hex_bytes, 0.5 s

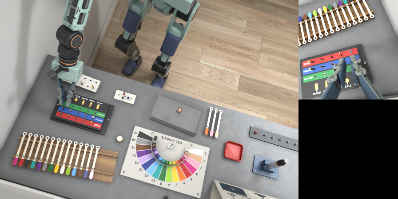R -208 1067 406, -14 87 -47, -96 -1 27, 13. Base. Camera 1161, 11 92 37, 99 -11 0

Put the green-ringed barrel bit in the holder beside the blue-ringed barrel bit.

44856F5FC79B7FB8A2E7D800800800
